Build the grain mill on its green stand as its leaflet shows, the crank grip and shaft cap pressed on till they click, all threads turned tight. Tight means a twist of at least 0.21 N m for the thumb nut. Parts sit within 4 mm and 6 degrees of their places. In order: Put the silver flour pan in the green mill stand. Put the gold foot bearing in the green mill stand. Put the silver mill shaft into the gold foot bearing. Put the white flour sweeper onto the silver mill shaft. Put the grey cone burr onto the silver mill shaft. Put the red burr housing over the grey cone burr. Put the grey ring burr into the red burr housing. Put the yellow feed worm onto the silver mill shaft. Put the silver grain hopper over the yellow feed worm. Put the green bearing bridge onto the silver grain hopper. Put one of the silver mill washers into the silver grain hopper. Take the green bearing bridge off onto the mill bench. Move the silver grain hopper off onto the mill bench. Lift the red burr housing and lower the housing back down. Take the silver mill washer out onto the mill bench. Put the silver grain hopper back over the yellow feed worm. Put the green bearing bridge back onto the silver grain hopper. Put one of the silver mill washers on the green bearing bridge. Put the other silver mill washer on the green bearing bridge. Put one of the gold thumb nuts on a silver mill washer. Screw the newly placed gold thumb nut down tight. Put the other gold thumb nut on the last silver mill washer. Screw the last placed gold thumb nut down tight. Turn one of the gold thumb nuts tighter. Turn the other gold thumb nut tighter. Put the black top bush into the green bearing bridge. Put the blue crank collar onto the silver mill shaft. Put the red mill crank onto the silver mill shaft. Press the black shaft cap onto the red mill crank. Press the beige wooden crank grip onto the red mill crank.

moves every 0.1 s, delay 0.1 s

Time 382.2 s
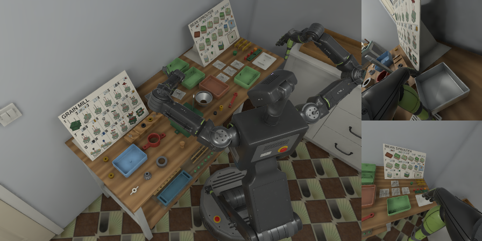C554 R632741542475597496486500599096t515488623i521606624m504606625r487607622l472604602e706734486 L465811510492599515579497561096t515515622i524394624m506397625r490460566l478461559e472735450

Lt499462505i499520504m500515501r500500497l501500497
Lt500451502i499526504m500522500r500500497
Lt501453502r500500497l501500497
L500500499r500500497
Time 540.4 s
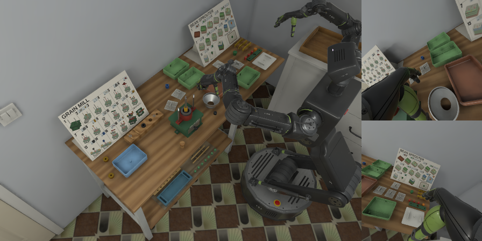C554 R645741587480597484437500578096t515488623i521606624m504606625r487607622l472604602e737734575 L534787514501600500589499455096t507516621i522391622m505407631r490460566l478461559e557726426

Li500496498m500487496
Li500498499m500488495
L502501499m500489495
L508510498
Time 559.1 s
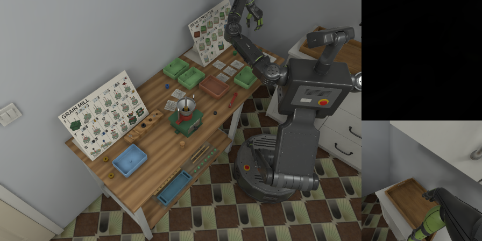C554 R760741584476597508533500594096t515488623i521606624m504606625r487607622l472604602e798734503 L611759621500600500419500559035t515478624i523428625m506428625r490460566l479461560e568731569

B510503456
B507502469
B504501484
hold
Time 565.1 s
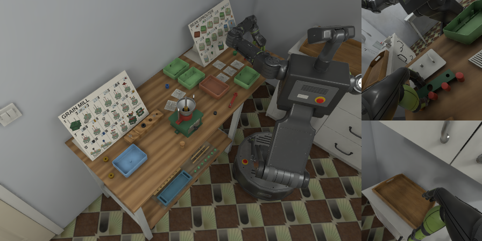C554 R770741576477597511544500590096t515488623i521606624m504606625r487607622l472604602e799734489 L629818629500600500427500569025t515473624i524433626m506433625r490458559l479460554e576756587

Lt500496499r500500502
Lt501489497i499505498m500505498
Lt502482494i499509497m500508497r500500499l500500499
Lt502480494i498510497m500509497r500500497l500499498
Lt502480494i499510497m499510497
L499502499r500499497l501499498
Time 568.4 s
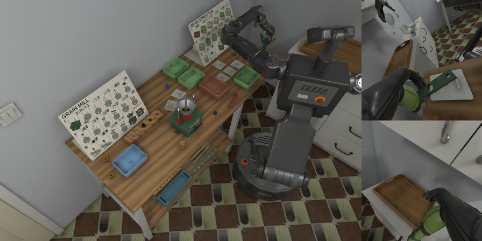C554 R770741576477597511544500590096t515488623i521606624m504606625r487607622l472604602e799734489 L638791624500600500404500528023t515472624i524434625m507434625r489457556l478458551e565744580

L506480498500481499500
L506480498500482500500
L506479497500482500500
L506480497500481500500
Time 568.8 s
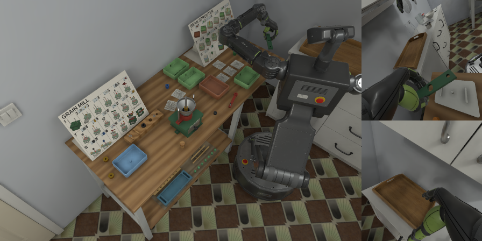C554 R770741576477597511544500590096t515488623i521606624m504606625r487607622l472604602e799734489 L641782624501600499400501500023t515472624i524434625m507434625r489457556l478458551e562742577

L506480498500481500500
L506480498500482500500e498486495
L506480497500482500500e499486496
L507479497500482500500
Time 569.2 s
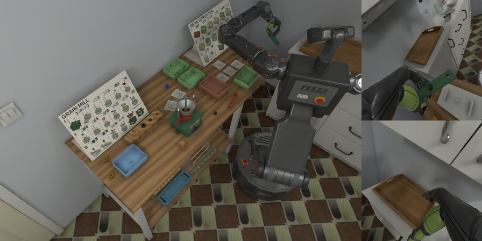C554 R770741576477597511544500590096t515488623i521606624m504606625r487607622l472604602e799734489 L644774623501600500404501472023t515472624i524434625m507434625r489457556l478458551e561737574

L507480497500482499500
L506480497500481499500
L506480498500481500500
L506480498500482500500
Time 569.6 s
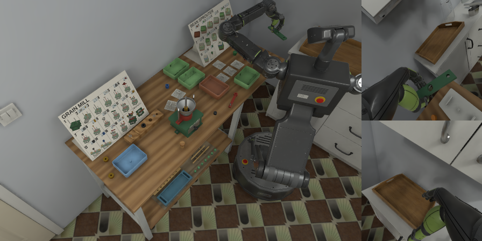C554 R770741576477597511544500590096t515488623i521606624m504606625r487607622l472604602e799734489 L647767622502600500413501450023t515472624i524434625m507434625r489457556l478458551e561733574

L506480497500482500500
L506480497500482500500e509481500
L506480497500481500500
L506480497500482500500
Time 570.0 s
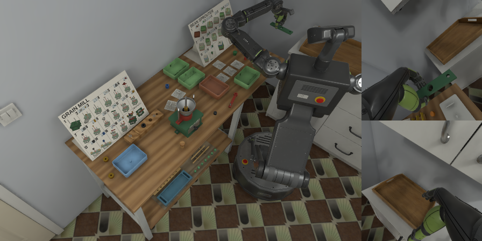C554 R770741576477597511545500590096t515488623i521606624m504606625r487607622l472604602e799734489 L650757622501600500433501426023t515472624i524434625m507434625r489457556l478458551e564726574

L506479497500482500500t503480494
L506480498500482500500
L506481498500482500500
L505484498500485500500
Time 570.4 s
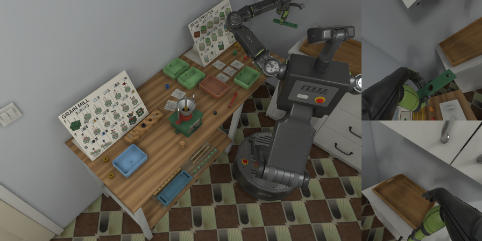C554 R770741576477597511544500590096t515488623i521606624m504606625r487607622l472604602e799734489 L653749621501600500456501410023t516472624i524434625m507434625r489457556l478458551e570718575

L503487498500489500500
L501492498500494500500
hold
hold
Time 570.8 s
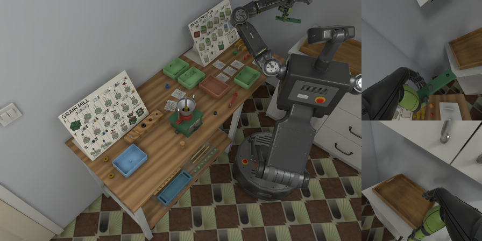C554 R770741576477597511544500590096t515488623i521606624m504606625r487607622l472604602e799734489 L655744621501600500472501404023t516472624i524434625m507434625r489457556l478458551e575713575

hold
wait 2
L498499499
hold
hold
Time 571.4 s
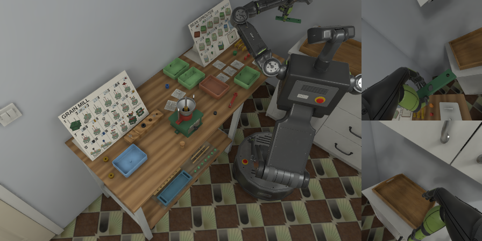C554 R770741576477597511544500590096t515488623i521606624m504606625r487607622l472604602e799734489 L655744621501600500472501404023t516472624i524434625m507434625r489457556l478458551e575713575

hold
B498501504
B491504516
R498498498 B482509532
B474513547
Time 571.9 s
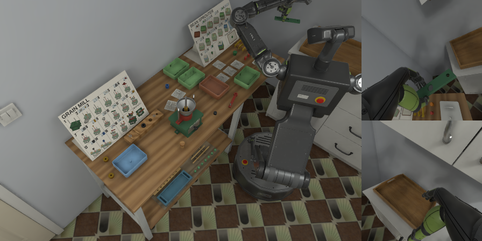C554 R770742577477597511544501590096t515488623i521606624m504606625r487607622l472604602e798734490 L653744620501600500473500404023t516472624i524434625m507434625r489457556l478458551e572713572

B467515558
B463517565
L501499499 B462517567
B464516564
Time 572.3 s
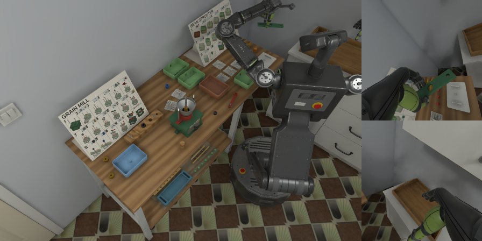C554 R742741581475597507527500596096t515488623i521606624m504606625r487607622l472604602e787734500 L620744603501600501490501400023t516472624i524434625m507434625r489457556l478458551e550713544

B468514556
B476511544
B484507529
B493504513
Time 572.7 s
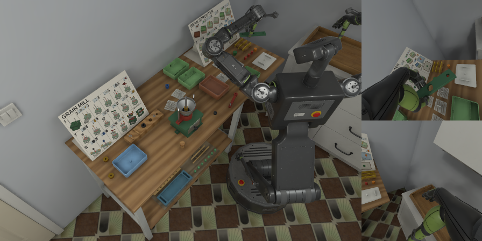C554 R719741581475597503512500599096t515488623i521606624m504606625r487607622l472604602e775734509 L595744584501600501506501400023t516472624i524434625m507434625r489457556l478458551e534713512

Lt501480494 B496505510
B491510522
B483518540
B477525554
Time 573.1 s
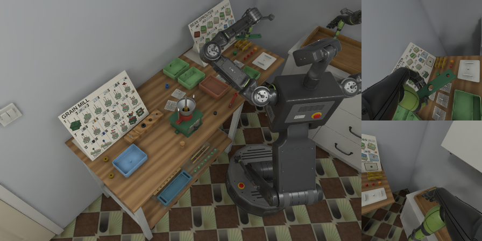C554 R712742582474597501507500600096t515488623i521606624m504606625r487607622l472604602e770734512 L588744578501600501511501401023t516472624i524434625m507434625r489457556l478458551e530713503

B473529562
B471530567
B471529566
L504499502500500500500 B474526560
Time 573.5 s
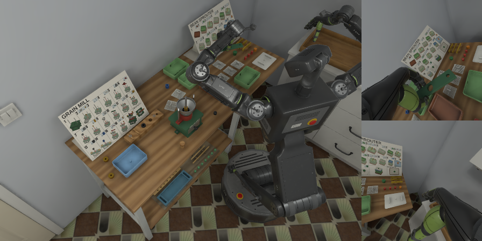C554 R675741577475597497487500599096t515488623i521606624m504606625r487607622l472604602e749734521 L555744549501600501530501405023t516472624i524434625m507434625r489457556l478458551e514713467

L503499502 B478522550
B485516536
B492509521
B497505510
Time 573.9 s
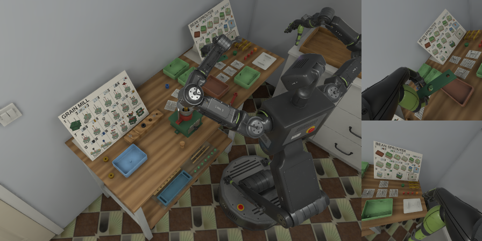C554 R652741570476597493473500596096t515488623i521606624m504606625r487607622l472604602e731734525 L536744526501600502543501410023t516472624i524434625m507434625r489457556l478458551e507713437

B496509515
B493518531
B489528547
B486535558
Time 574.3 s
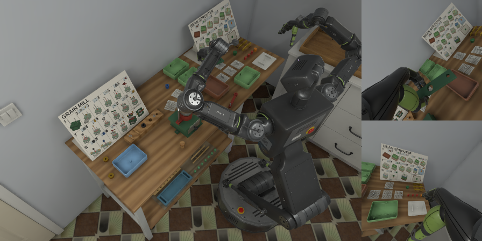C554 R641742569475596490466501594096t515488623i521606624m504606625r487607622l472604602e723734527 L529744516500600501550500413023t516472624i524434625m507434625r489457556l478458551e505713426

B484539564
B484539566
B485537563
B486532556
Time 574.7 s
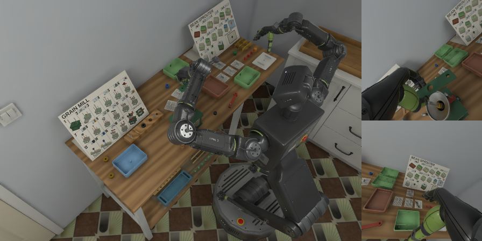C554 R608741555478597488451500587096t515488623i521606624m504606625r487607622l472604602e693734529 L505744484501600502563501423023t516472624i524434625m507434625r489457556l478458551e498713388

B489525544
B494516528
B498507512
hold
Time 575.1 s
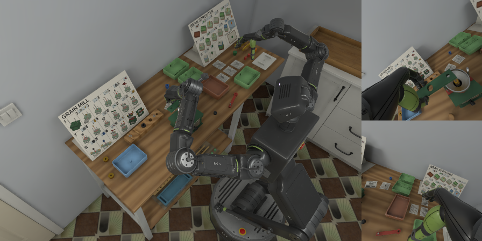C554 R580741538480597484438500578096t515488623i521606624m504606625r487607622l472604602e672734528 L491744452500600502575501434023t516472624i524434625m507434625r489457556l478458551e498713362

hold
hold
hold
hold
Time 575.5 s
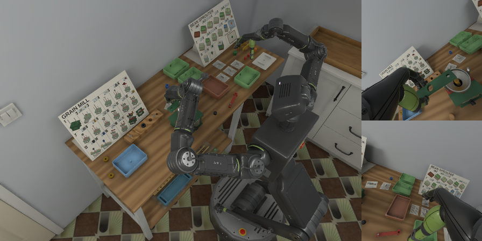C554 R581742540480597483438501578096t515488623i521606624m504606625r487607622l472604602e672734528 L491744454500600501575501434023t516472624i524434625m507434625r489457556l478458551e498713362

hold
hold
hold
L505503509
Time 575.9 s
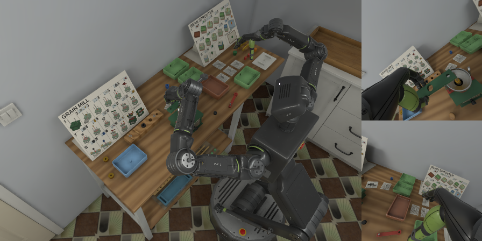C554 R580741539480597484438500578096t515488623i521606624m504606625r487607622l472604602e672734528 L491744453500600502575501434023t516472624i524434625m507434625r489457556l478458551e498713361

L509508519
L512511529500501500500
L513514534
L513515533501501499500
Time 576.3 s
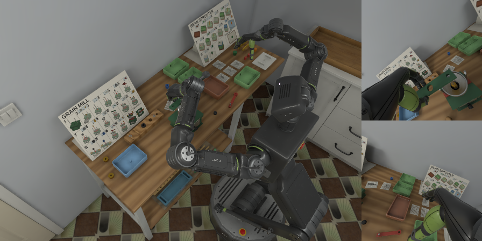C554 R580741539480597484438500578096t515488623i521606624m504606625r487607622l472604602e672734528 L493746459500600501575501434023t516472624i524434625m507434625r489457556l478458551e498712369

L511514527e502498526
L508511517
L505508507
L502504502
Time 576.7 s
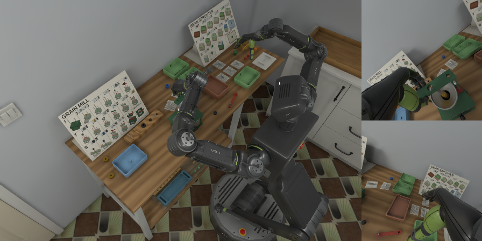C554 R580742539480597484438500578096t515488623i521606624m504606625r487607622l472604602e672734528 L499754473501600501574500433023t516472624i524434625m507434625r489457556l478458551e498711380

hold
hold
hold
L500501498
L500504498
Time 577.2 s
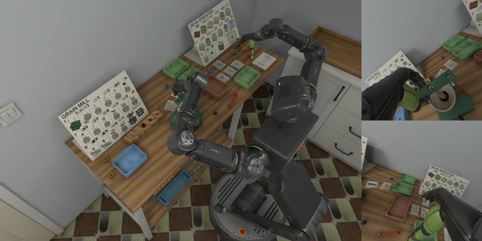C554 R580741539480597484438500578096t515488623i521606624m504606625r487607622l472604602e672734528 L499755474501600502574500433023t516472624i524434625m507434625r489457556l478458551e498712381

L499507498
L499510498
L500513498
L500514498
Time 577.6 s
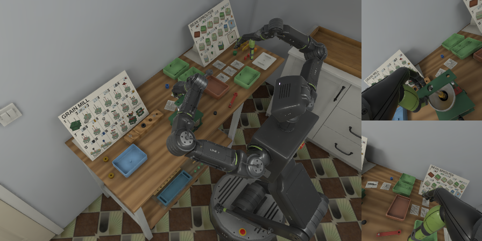C554 R580741539480597484438500578096t515488623i521606624m504606625r487607622l472604602e672734528 L499758474501600502574500433023t516472624i524434625m507434625r489457556l478458551e497713381

L500514498
L500512498
hold
L500501499
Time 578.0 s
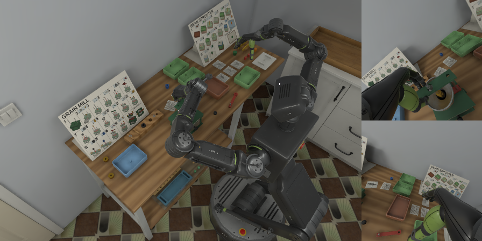C554 R580741539480597484438500578096t515488623i521606624m504606625r487607622l472604602e672734528 L499765474501600502574500433023t516472624i524434625m507434625r489457556l478458551e496716381

hold
hold
L501499499
L501501499
L501503499
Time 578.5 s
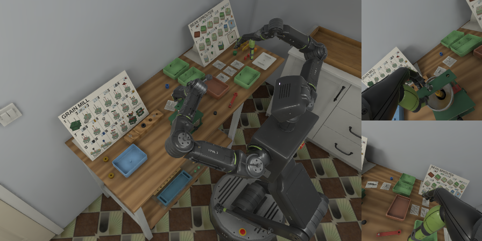C554 R580741539480597484438500578096t515488623i521606624m504606625r487607622l472604602e672734528 L499766474501600502574500433023t516472624i524434625m507434625r489457556l478458551e496716381

L500504498
L500506498e500499500
L500508498
L500507499
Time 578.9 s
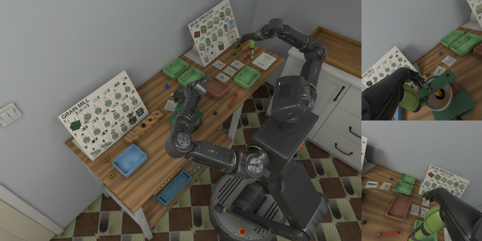C554 R580741539480597484438500578096t515488623i521606624m504606625r487607622l472604602e672734528 L499768474501600502574500433023t515472624i524434625m507434625r489457556l478458551e495716382

L500506499
L501503499
L501501499
L500500499
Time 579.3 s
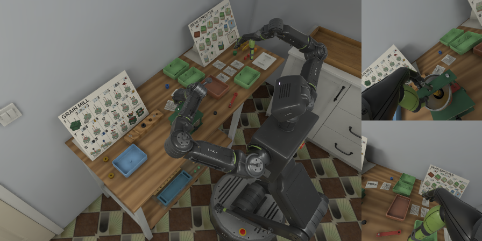C554 R580741539480597484438500578096t515488623i521606624m504606625r487607622l472604602e672734528 L499771474501600502574500433023t515472624i524434625m507434625r489457556l478458551e495717382

L499500499500501500500
L499500498500500500500
hold
L500500498
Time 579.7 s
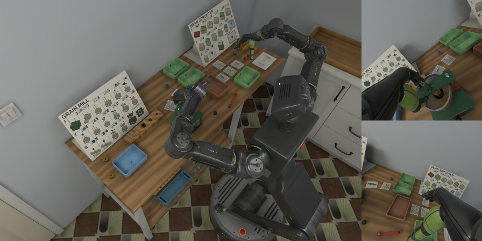C554 R580741539480597484438500578096t515488623i521606624m504606625r487607622l472604602e672734528 L499771474501600502574500432023t516472624i524434625m506434625r489457556l478458551e495718382

L501500498500501500500
L501500498500500500500
L501499499
L501500500
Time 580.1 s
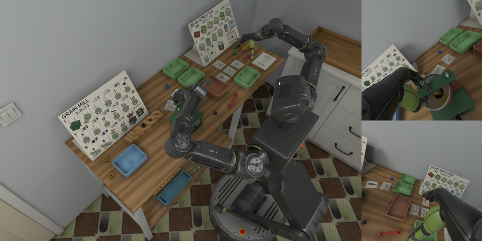C554 R580741539480597484438500578096t515488623i521606624m504606625r487607622l472604602e672734528 L499772474501600501574500432023t515472624i524434625m507434625r489457556l478458551e495718382

L500501499
L500502499
L500501499
L500500498
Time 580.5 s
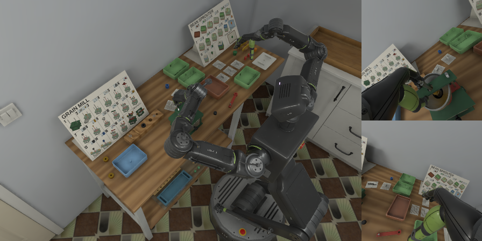C554 R580741539480597484438500578096t515488623i521606624m504606625r487607622l472604602e672734528 L499773474501600501574500433023t515472624i524434625m506434625r489457556l478458551e495718382

Lt502479493i498509498
hold
L500499499
Lt501484495i499507498m500507497
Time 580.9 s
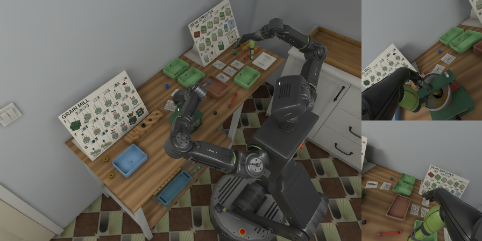C554 R580741539480597484438500578096t515488623i521606624m504606625r487607622l472604602e672734528 L499773474501600501574500433023t515472624i523434625m506434625r489457556l478458551e495718382

Lt500495499i500502499m500503499
Lt500501500i500499500m500499500
Lt500503500i500497500m500497500
Lt500505500i500495500m500495500
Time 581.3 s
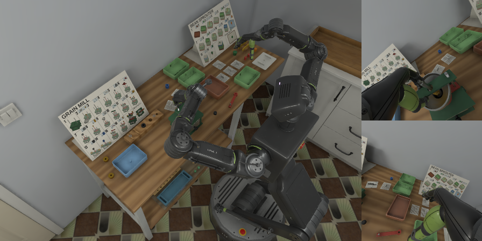C554 R580741539480597484438500578096t515488623i521606624m504606625r487607622l472604602e672734528 L499773474501600502574500433024t515473624i523433625m507433625r489457556l478458551e495718382

Lt500507500i500494500m500494500r500502503l501502503
Lt500505500r501503504l500501503
Lr500502506l501502505
Ll500500503
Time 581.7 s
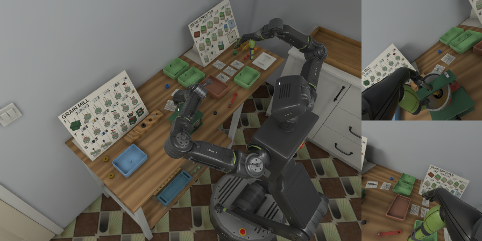C554 R580741539480597484438500578096t515488623i521606624m504606625r487607622l472604602e672734528 L499773474501600502574500433038t515480624i523427625m507427625r490459559l478459554e495718382

Lr500500502l500500503
Lr500500502l500500502
Lr500500502
Lr500500502
Lr500500502l501500501
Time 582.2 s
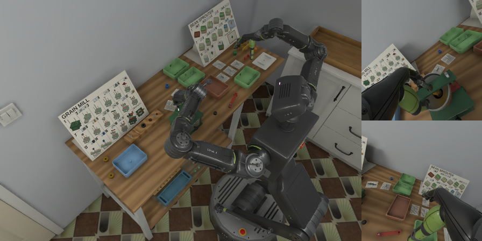C554 R580741539480597484438500578096t515488623i521606624m504606625r487607622l472604602e672734528 L499773474501600502574500433039t515480624i523426625m507426625r490460564l478460558e495718382

L500494498r500500502
L500488498l501501501
L500486499
L501487499
L501492498
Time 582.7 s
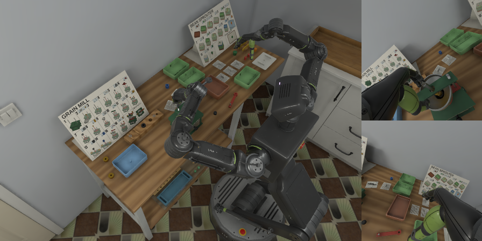C554 R580741539480597484438500578096t515488623i521606624m504606625r487607622l472604602e672734528 L499770474501600502574500433039t515480624i523426625m507426625r490460566l479461559e495717382

hold
hold
L500499499
L499498499t500496500i500505500m500505500
L492492496500496500500
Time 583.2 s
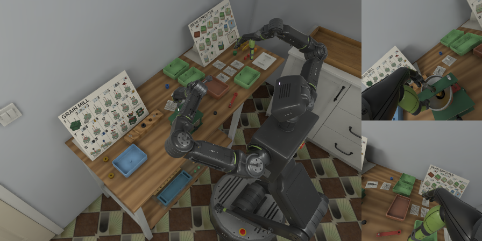C554 R580741539480597484438500578096t515488623i521606624m504606625r487607622l472604602e672734528 L499768474501600502574500433039t515480624i523426625m507426625r490460566l479461560e495716382

L483486493500491500500t500496500
L475480491500486500500t500497500
L471477489500483500500t501486497i500507498m499507498r500500498l500500498e506489498
L469475489500482500500t500496499i500503499m500503499r500500499l500500499
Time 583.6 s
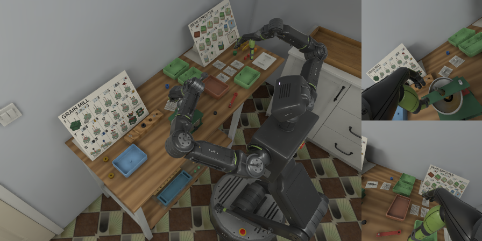C554 R580741539480597484438500578096t515488623i521606624m504606625r487607622l472604602e672734528 L493763472501600501582500443030t515476624i523431625m507431625r490460566l479461560e496715381

L468474489500482500500t501487497i499507499m500507498r500499498l500500498
L468474489500482500500t499507502i500496501m500496501r500500501l500500501
L467475489500482500500
L468476489499482501500i501495501
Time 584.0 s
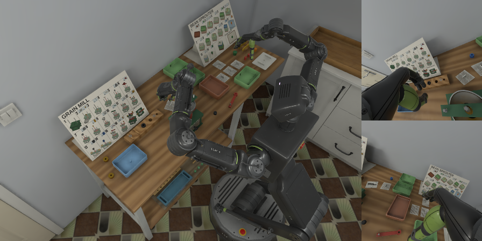C554 R580741539480597484438500578096t515488623i521606624m504606625r487607622l472604602e672734528 L480753468501600502593500464013t516465622i523437624m506437624r490460564l479461558e498711381

L468479488499482501500
L469492489500483500500e503496510
L470507490500483500500
L471524490500484501500
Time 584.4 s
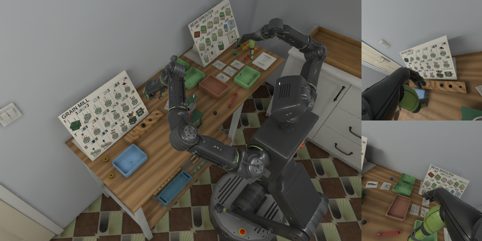C554 R580741539480597484438500578096t515488623i521606624m504606625r487607622l472604602e672734528 L464744463501600501600499493028t515475624i524431625m506432625r490460566l479461559e500708385

L472537490500485501500
L471543490500485500500
L472544490500484500500e493519511
L473545491500484501500
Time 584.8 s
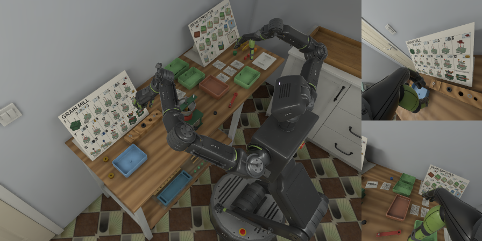C554 R580741539480597484438500578096t515488623i521606624m504606625r487607622l472604602e672734528 L453756460500600501599500514028t515475624i524431625m506432625r490460566l479461559e497715388

L473545491500485501500
L473545490500485500500
L473544490500485500500
L473543491500485501500
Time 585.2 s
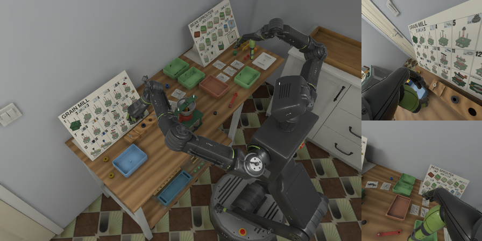C554 R580741539480597484438500578096t515488623i521606624m504606625r487607622l472604602e672734528 L441777456500600500593500537028t515475624i524431625m506432625r490460566l479461559e494725394

L474542492500486501500e500530526
L479536493500488500500e504526524
L484527494500491500500
L492514496500495501500
